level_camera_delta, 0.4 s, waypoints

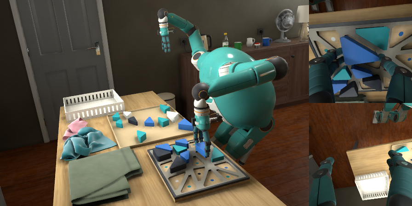R 54 267 1913, 0 100 0, 16 0 -99, 126, tips 0 -75 146, 12 74 147, -12 74 147. L 151 546 978, 0 100 0, 17 0 -99, 78, tips 0 51 146, 12 -46 147, -12 -43 146. Base. Camera 1361, -3 33 94, 100 9 0

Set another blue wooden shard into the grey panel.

R500500500i500500500m500500500 L500511500500500500486t500490500i500505500m500510500 B500500500
